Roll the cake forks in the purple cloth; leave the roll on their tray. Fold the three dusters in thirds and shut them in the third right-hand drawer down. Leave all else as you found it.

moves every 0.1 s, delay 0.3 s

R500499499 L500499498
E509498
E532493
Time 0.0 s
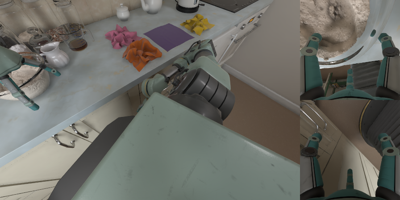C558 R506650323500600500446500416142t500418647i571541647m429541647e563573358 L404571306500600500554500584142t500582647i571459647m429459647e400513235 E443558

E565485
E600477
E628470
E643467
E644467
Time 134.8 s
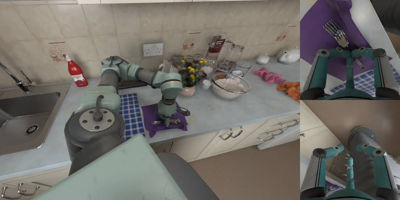C545 R596595239500600500418500442037t500474647i523513646m476514647e629552180 L523619331500600500501500400002t500512632i507496632m494497632e460561362 E555545

Lt500505500i506497500m493496500
Lt500508501i510494501m489494501
Lt500508501i510495501m489494501
Lm493496501
hold
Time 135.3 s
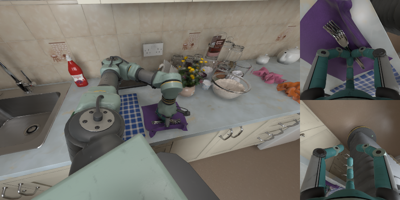C545 R596595239500600500418500442037t500474647i523513646m476514647e629552180 L523619331500600500501500400012t500516632i511493631m489494632e460561362 E555545

hold
hold
hold
hold
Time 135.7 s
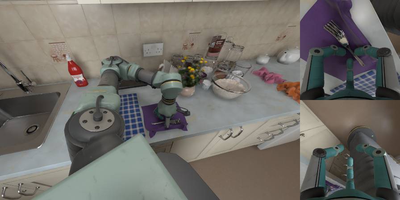C545 R596595239500600500418500442037t500474647i523513646m476514647e629552180 L523619331500600500501500400025t500521633i518490632m482490633e460561362 E555545

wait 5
Le502511499
Le501518498
Le502522497
Le503522496
Le503521496
Le504523495
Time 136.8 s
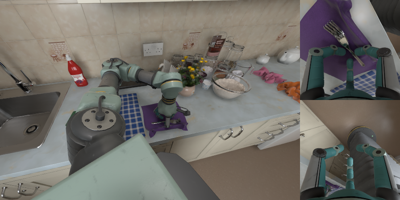C545 R596594239500600500418500442037t500474647i523513646m476514647e629552180 L523618331500600500501500400026t500521633i518490632m482490633e460565362 E555545

Le504522495
Lt500501500i501499500m499499500e505523494
L499494498
L499486498e504497502
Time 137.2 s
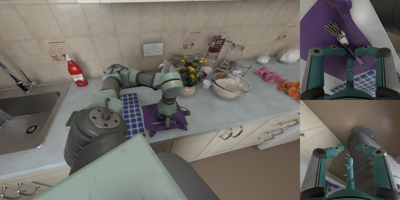C545 R596594239500600500418500442037t500474647i523513646m476514647e629552180 L523618331500600500501500400026t500521633i518490632m482490633e460572360 E555545

L498477500500496500500e504485505
L496472502500491500500e503479505
L492474506500480501500e493480505
L487481511500470501500
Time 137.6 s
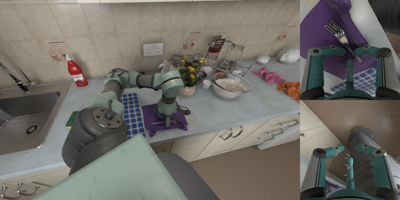C545 R596594239500600500418500442037t500474647i523513646m476514647e629552180 L523613331501600500503500400028t500522633i519489632m481489633e461573360 E555545

L483488514500461501500
L482491516500458500500
L482492516500457500500
L483493516500457500500
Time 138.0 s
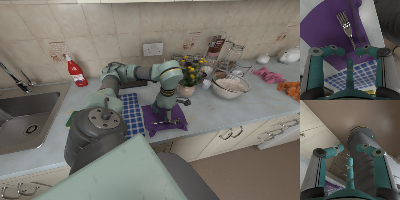C545 R596595239500600500418500442037t500474647i523513646m476514647e629552180 L518607335500600500538500407028t500522633i519489632m481489633e457568361 E555545

L484495515500456500500
L484497516501456500500e482500493
L484498516501457500500e483500493
L484498516500457501500
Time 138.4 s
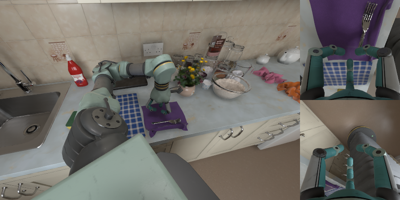C545 R596594239500600500418500442037t500474647i523513646m476514647e630552180 L513605341500600499579499439028t500522633i519489632m481489633e448565359 E555545

L484498515500457500500
L484498515500457500500
L484498516501457500500
L484498516500457500500
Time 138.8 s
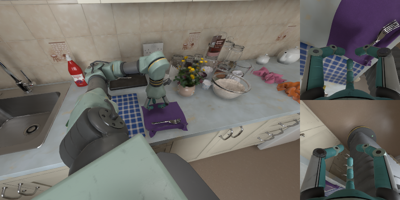C545 R596595239500600500418500442037t500474647i523513646m476514647e630552180 L508605347500600500599500487028t500522633i519489632m481489633e441565356 E555545

L484497516500456500500
L484497515500456500500e485491493
L484498515500456501500e488497494
L484498515500457501500e490505494
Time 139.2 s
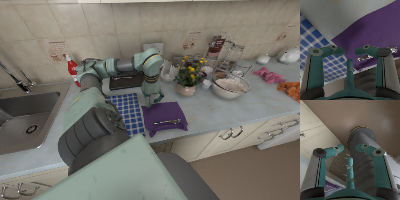C545 R596595239500600500418500442037t500474647i523513646m476514647e630552180 L502605353501600500593500538028t500522633i519489632m481489633e434560354 E555545

L483499516500457500500e491509493
L482498516501457500500e491515492
L481498517501457500500e491513492
L481498518500457500500e490509492
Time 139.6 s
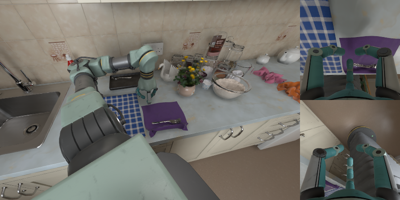C545 R596594239500600500418500442037t500474647i523513646m476514647e630551180 L498604358500600499566500575028t500522633i519489632m481489633e430560351 E555545

L481498519500457500500e490503493
L481498519500457501500e491503494
L481498518500457501500
L482498519500457501500
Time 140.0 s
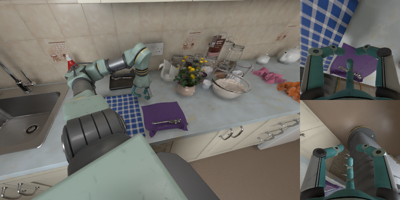C545 R596595239500600500418500442037t500474647i523513646m476514647e630552180 L492605365501600500520500598028t500522633i519489632m481489633e426565348 E555545

L482498519501457500500
L482499519501457501500
L481499518500457501500
L481498518500457501500
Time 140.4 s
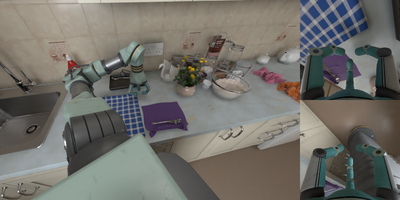C545 R596594239500600500418500442037t500474647i523513646m476514647e630552180 L486604372501600500468501595028t500522633i519489632m481489633e424568346 E555545

L482498519500457500500
L482498519501457500500
L482499519500457500500
L482498519500457500500
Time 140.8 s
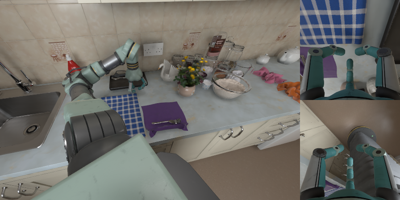C545 R596594239500600500418500442037t500474647i523513646m476514647e630552180 L479604379500600500425500566028t500522633i519489632m481489633e423570345 E555545

L482498520500457500500
L482499521501457500500
L482499522501457500500
L483499522501457500500
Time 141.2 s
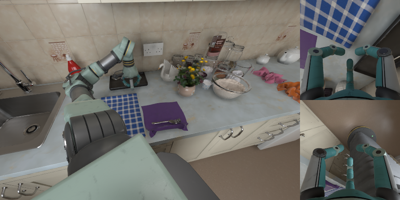C545 R596594239500600500418500442037t500474647i523513646m476514647e630552180 L473604386501600500402501520028t500522633i519489632m481489633e423572344 E555545

L483499523501457500500
L483499523501457500500
L483499523501457500500
L483499523501457500500
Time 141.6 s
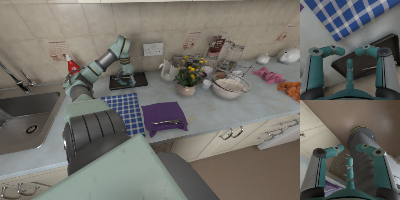C545 R596594239500600500418500442037t500474647i523513646m476514647e630552180 L467605394501600501405501468028t500522633i519489632m481489633e423571345 E555545

L483500523501457500500
L483499523501457499500
L483499523501457499500
L484499523502457500500
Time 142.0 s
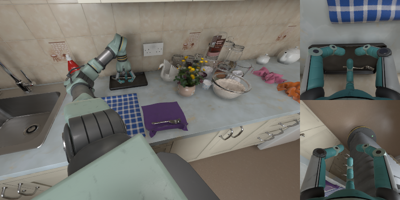C545 R596594239500600500418500442037t500474647i523513646m476514647e630552180 L462605403500600501434501425028t500522633i519489632m481489633e425569346 E555545

L484500523501458500500
L484500523502460500500e510487510
L484501526502467500500e512486509
L485504529504477500500e514486511
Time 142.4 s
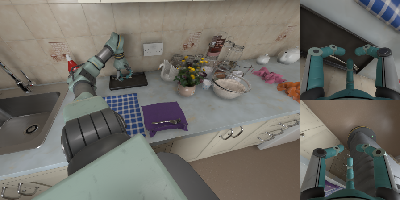C545 R596594239500600500418500442037t500474647i523513646m476514647e630552180 L456606412500600502479502402028t500522633i519489632m481489633e428567349 E555545

L486507531504486500500e519490511
L487509530504491500500e523494512
L489510527504494500500e526499513
L492511522503496500500e527501512
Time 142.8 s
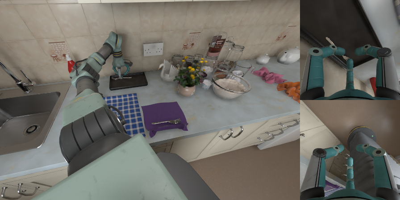C545 R596595239500600500418500442037t500474647i523513646m476514647e630552180 L450608423499600505513506401028t500522633i519489632m481489633e432562352 E555545

L496512515
L498508508
hold
hold
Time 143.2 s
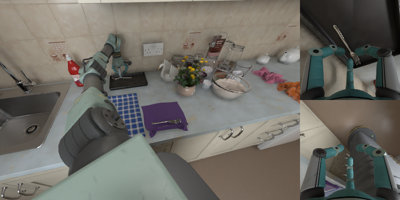C545 R596595239500600500418500442037t500474647i523513646m476514647e630552179 L447612431499600508518508402028t500522633i519489632m481489633e441562356 E555545

hold
hold
hold
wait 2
L500498496
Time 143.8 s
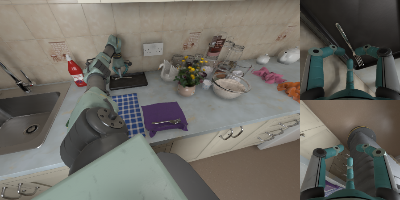C545 R596595239500600500418500442037t500474647i523513646m476514647e630552179 L447613432498600508518508402028t500522633i519489632m481489633e443562357 E555545

hold
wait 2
L500498498
L500500498
L500502498
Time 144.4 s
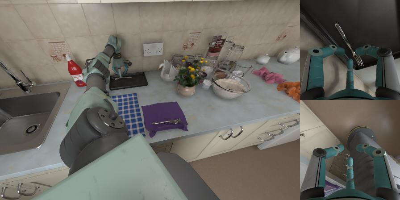C545 R596595239500600500418500442037t500474647i523513646m476514647e630552180 L447613432498600508518508402028t500522633i519489632m481489633e442562357 E555545

L500505498
L501506498
L501506497e501501501
L501505497
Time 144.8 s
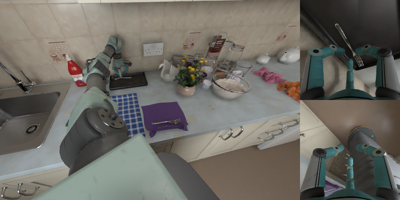C545 R596595239500600500418500442037t500474647i523513646m476514647e630552180 L447614432498600508518508402028t500522633i519489632m481489633e442563357 E555545

L500505497
L500505498
L500506498
L500506497e501502500
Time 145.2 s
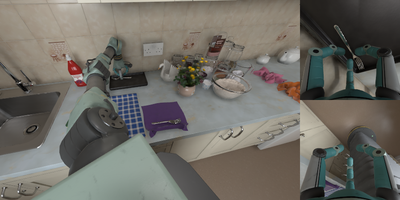C545 R596594239500600500418500442037t500474647i523513646m476514647e630552180 L448617432498600508518508402028t500522633i519489632m481489633e442563357 E555545

L500506497
L500503497
L500501497
hold
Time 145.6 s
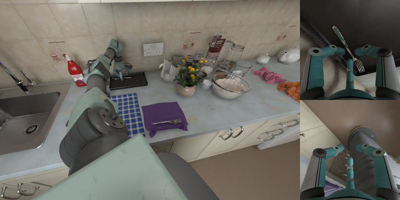C545 R596594239500600500418500442037t500474647i523513646m476514647e630552180 L448619432498600508518508402028t500522633i519489632m481489633e442564356 E555545

hold
hold
hold
L500498495499500500500
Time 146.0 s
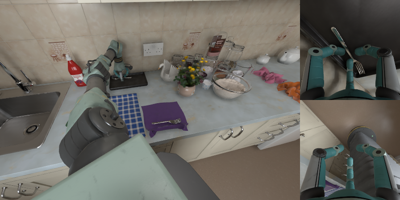C545 R596594239500600500418500442037t500474647i523513646m476514647e630552180 L448620432498600508518508402028t500522633i519489632m481489633e442564356 E555545

L500499493498500500500
L501499492497500499500
L501500492496500499500
L501500492496500499500
L501500492
L500499493498500500500
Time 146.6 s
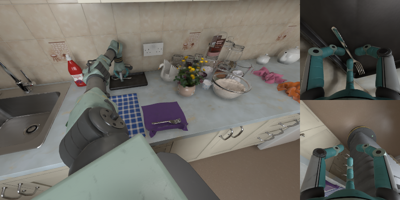C545 R596594239500600500418500442037t500474647i523513646m476514647e630552180 L448620430499600505518505402028t500522633i519489632m481489633e442564357 E555545

hold
hold
hold
L500499498
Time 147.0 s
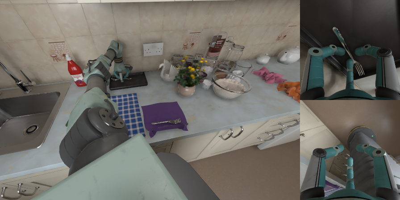C545 R596594239500600500418500442037t500474647i523513646m476514647e630552180 L448621428499600502518502402028t500522633i519489632m481489633e442564357 E555545

L500501498
L500502498499501499500
L500503497
L500498498500500500500
hold
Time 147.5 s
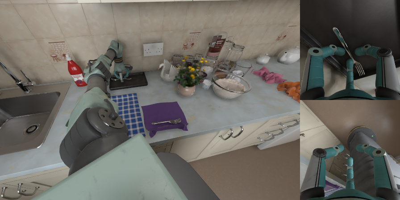C545 R596594239500600500418500442037t500474647i523513646m476514647e630552180 L448621428500600502517502402028t500522632i519489632m481489633e443564357 E555545

Lt500501501
hold
hold
hold
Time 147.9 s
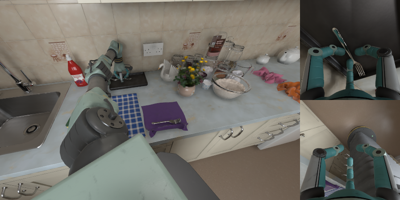C545 R596594239500600500418500442037t500474647i523513646m476514647e630552180 L448621429499600501517501402028t500522632i519489632m481489633e444564357 E555545

Lt500495500i496502500m504503500
L500499497
Lt500495500i496502500m504503500
L500500497t500496500i496502500m505503500
Lt500497500i496502500
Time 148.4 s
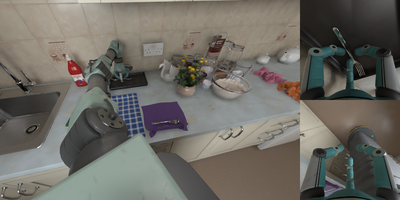C545 R596594239500600500418500442037t500474647i523513646m476514647e630552180 L448621429499600501517501402022t500518633i516490632m484491633e443564357 E555545

L499501498t500497500i496503500m505502500
Lt500496500i496503500m504502500
L500500498t500499500i496503500m504503500
Lt500502500i500500501m504503500
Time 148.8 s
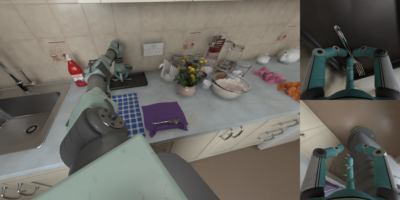C545 R596594239500600500418500442037t500474647i523513646m476514647e630552180 L448621429500600502518502402011t500514632i512493632m489493632e443564357 E555545

Lt500499499i498501498m502502498
Lt500496498i496502497m503502497
Lt500495498i496503497
Lm502502498
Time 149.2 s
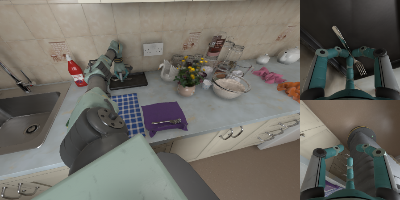C545 R596594239500600500418500442037t500474647i523513646m476514647e630552180 L448621429499600502518502402007t500514632i510494632m492495632e443564357 E555545

Lm502503498
hold
Li499503499
L500500498
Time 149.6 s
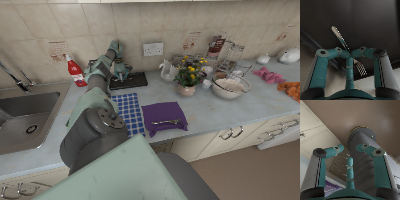C545 R596594239500600500418500442037t500474647i523513646m476514647e630552180 L448621428500600501517501402005t500512631i508495631m492495631e443564357 E555545

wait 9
Li499504498m501504498
hold
hold
L500495498
L500491498
L500488498t500496498i500504499
L499486498500500500500
L499486497t500497499i497501499m503501499
L499486497
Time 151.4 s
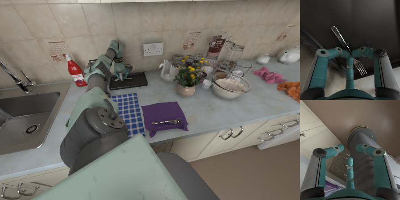C545 R596594239500600500418500442037t500474647i523513646m476514647e630552180 L449620428499600501517501402003t500512632i508496631m493496631e443563357 E555545

L500487497t500496498m504501498
L500488498i496502498
L499491498
hold
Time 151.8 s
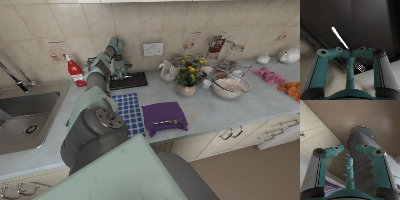C545 R596594239500600500418500442037t500474647i523513646m476514647e630552180 L448615428499600501517501402002t500511632i507496631m493496631e443561357 E555545

hold
L500498497
hold
hold
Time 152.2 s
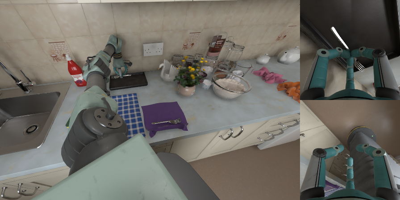C545 R596594239500600500418500442037t500474647i523513646m476514647e630552180 L448614428499600501517501402002t500511632i507496631m493496631e443560357 E555545

L503495492500502499500
L506492486500504499500
L511487476499506500500e471487488
L514485470499507500500e468479486
L513488471499507500500e474478487
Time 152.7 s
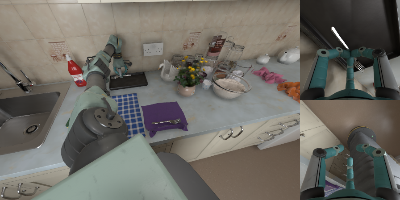C545 R596594239500600500418500442037t500474647i523513646m476514647e630552179 L449613428500600501516501401002t500511632i507496631m493496631e440560356 E555545

Re499501502 L510492478499506499500e484487492
L508494485499505499500
L508495488499505499500
L507494488500505499500
